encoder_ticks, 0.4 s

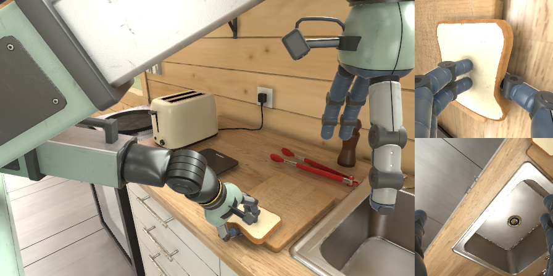R joints 34 115 152 0 -115 -74, 479 -459 313, 0 0 -100, 77 64 0, 126, tips 0 -75 146, 12 74 147, -12 74 147. L joints -49 81 125 -31 -59 59, 547 -234 29, 58 0 -81, -81 0 -58, 22, tips 0 19 146, 12 -20 147, -12 -21 147. Torso joints 715. Camera 200 -555 451, 57 72 -40, 77 -64 -6
2434,3359,152,2050,736,1212,126,0,-75,146,12,74,147,-12,74,147,1494,2968,125,1698,1372,2724,22,0,19,146,12,-20,147,-12,-21,147,715

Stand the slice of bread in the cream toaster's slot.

2434,3359,152,2050,736,1212,126,0,-75,146,12,74,147,-12,74,147,1491,2964,123,1684,1380,2737,15,0,15,145,12,-17,146,-12,-17,146,715
